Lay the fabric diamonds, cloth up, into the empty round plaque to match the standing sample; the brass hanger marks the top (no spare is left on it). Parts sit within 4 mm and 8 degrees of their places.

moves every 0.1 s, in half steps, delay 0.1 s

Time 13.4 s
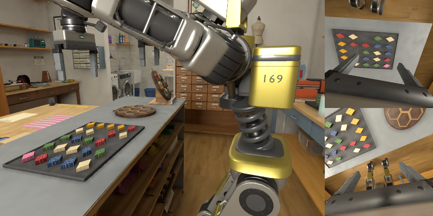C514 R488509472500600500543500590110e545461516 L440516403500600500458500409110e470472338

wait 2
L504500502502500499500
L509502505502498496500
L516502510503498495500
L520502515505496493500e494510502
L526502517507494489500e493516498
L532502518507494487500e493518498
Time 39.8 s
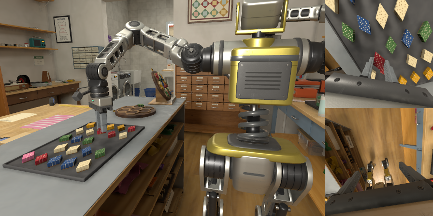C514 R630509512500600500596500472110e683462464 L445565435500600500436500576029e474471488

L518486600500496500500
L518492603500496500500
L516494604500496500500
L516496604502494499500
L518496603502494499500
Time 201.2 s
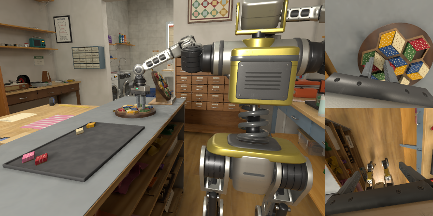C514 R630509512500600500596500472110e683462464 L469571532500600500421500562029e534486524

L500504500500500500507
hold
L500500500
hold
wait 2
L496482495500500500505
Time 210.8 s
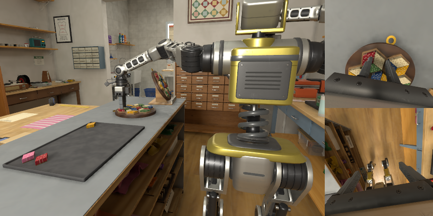C514 R630509512500600500596500472110e683461464 L441571539500600500515500599036e506489520

L490464459500510500500
L485474433499514498500
L479484409499518498500
L476490399500518500500
L477494393500518500500
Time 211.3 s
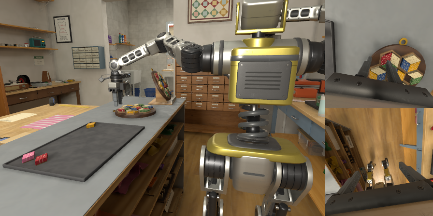C514 R630509512500600500596500472110e683461464 L437564521500600500528500596041e503480516

L477498393500518500500
L475500395500518500500
L475498395500518500500
L477498393498518501500
L477498393498518501500
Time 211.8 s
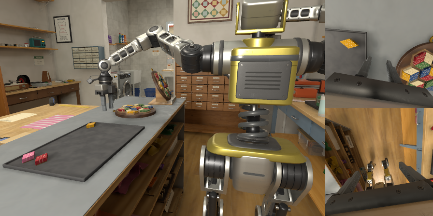C514 R630509512500600500596500472110e683461464 L430563492500600500544500590041e492475508

L477498393500518500500
L475498392499518498500
L475498395499518498500
L475498395498518501500
L477498393498516501500
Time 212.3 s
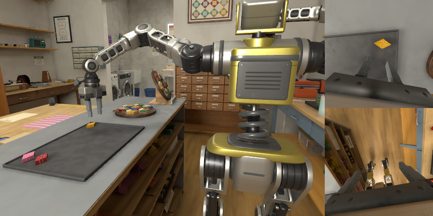C514 R630509512500600500596500472110e683461464 L423563463500600500558500581041e478475497

L477498393500516500500
L475500395500518500500
L475500395500518500500
L475498395500518500500
L477498393498518501500
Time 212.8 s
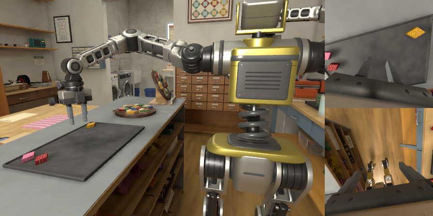C514 R630509512500600500596500472110e683462464 L417562435501600500571499571041e466485482

L475498392500518503500
L474498393501516502500
L475502395500516500500
L476506396498518501500
L478510405498518501500
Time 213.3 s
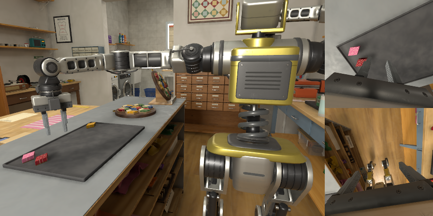C514 R630509512500600500596500472110e683462464 L410563407501600500581500558041e457508461

L482514420501518502500
L488520443501518502500
L491526466500516503500
L493524485500512503500
L496516495
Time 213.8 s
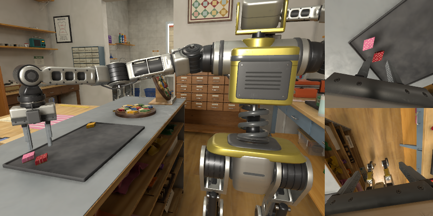C514 R630509512500600500596500472110e683461464 L407568393501600500589499545041e458516443

L497506500498502501500
L498502501
hold
hold
hold
L500514500
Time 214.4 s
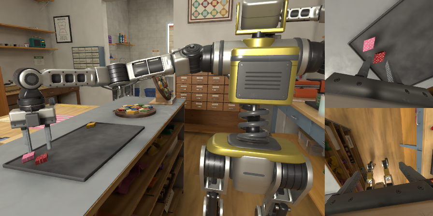C514 R630509512500600500596500472110e683461464 L407569393500600500590500544041e458517444

L500528500500502500500
L500532500
L500526500500500500493
L500516500
hold
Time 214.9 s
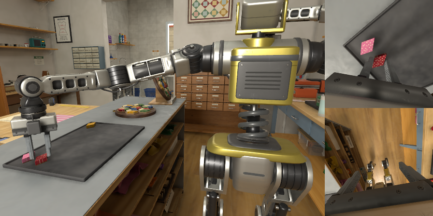C514 R630509512500600500596500472110e683461464 L407576393500600500590500544034e459519443

L500502500
L500500500500500500486
hold
L500496500
L500480500500502500500
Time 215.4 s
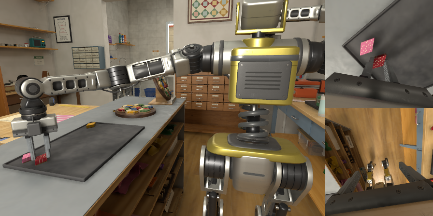C514 R630509512500600500596500472110e683461464 L407576393500600500590500544029e459519443

L501460504500506500500
L508450527500510500500
L517450553500516500500
L525464580500518500500
L532476595500518500500
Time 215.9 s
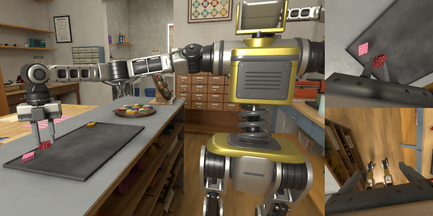C514 R630509512500600500596500472110e683461464 L410565403499600500594501534029e457510458

L538486603500518497500
L539492604500518497500
L538496605500518497500
L539496607499520498500
L537496608499520498500
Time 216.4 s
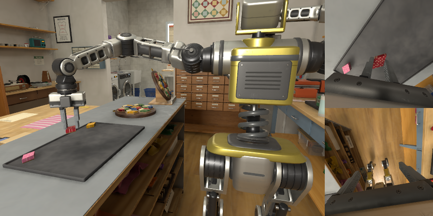C514 R630509512500600500596500472110e683461464 L420562431499600500598501518029e466482481

L536498607500518497500
L535498605502518499500
L536498604500518500500
L538496605500518500500
L535496605502518499500
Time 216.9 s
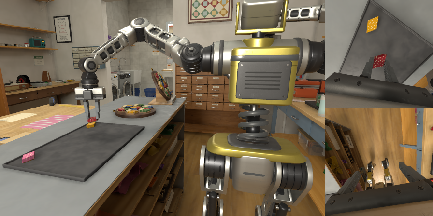C514 R630509512500600500596500472110e683461464 L430562459499600500600501500029e480468494

L535498605502518499500
L536498604500518500500
L536496604500518500500
L536496604502518499500
L535498605502518499500
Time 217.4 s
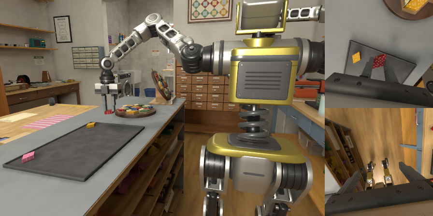C514 R630509512500600500596500472110e683461464 L440561487500600500599500483029e496463504

L535498605500518500500
L535496605500518500500
L536496604500518500500
L535498605502518499500
L535498605502518499500
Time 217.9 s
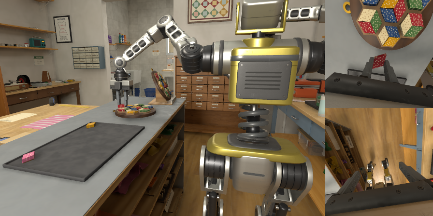C514 R630509512500600500596500472110e683461464 L450561515500600500594500467029e510465512

L535496605500518500500
L536498604500518500500
L536500604502518499500
L534502601502518499500
L531508590501518502500
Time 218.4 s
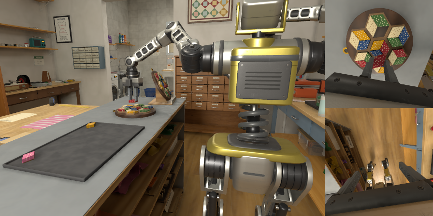C514 R630509512500600500596500472110e683461464 L460560543500600499587499452029e518472518

L527516578501518502500
L518522555502518499500
L511526533502516499500
L504524515502512499500
L501516504500508500500
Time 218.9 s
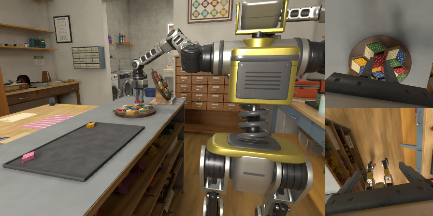C514 R630509512500600500596500472110e683461464 L464566556500600500579500439029e518479521

L500508500
hold
hold
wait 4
L499506498
L499512498
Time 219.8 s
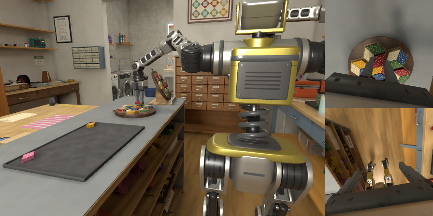C514 R630509512500600500596500472110e683461464 L464567556500600500578500438029e518480521

L499516498
L500516500
L500514503
L500508503
L498506501
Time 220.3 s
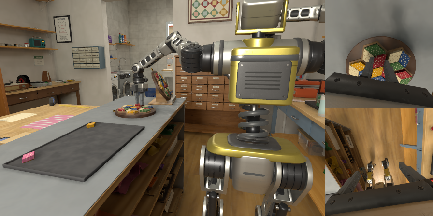C514 R630509512500600500596500472110e683461464 L464571556500600500578500438029e517482522

L500506500500500500510
L500504500500500500507
hold
hold
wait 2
L500480500
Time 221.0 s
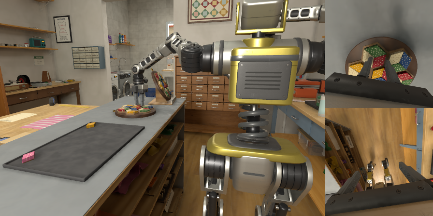C514 R630509512500600500596500472110e683461464 L464572556500600500578500438036e517482522

L499458498500500500540
L500438490501500502540
L498426478500500500540
L498416466500500500535
L497412454
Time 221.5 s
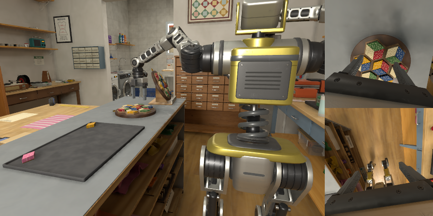C514 R630509512500600500596500472110e683461464 L464557553500600500578500438099e520471518

L496410447
L495412445
L496424447
L497436454
L495452465
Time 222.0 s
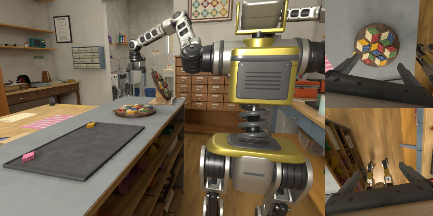C514 R630509512500600500596500472110e683461464 L462535539500600501578501438110e525456509

L497468477
L498484488
L500496497
hold
hold
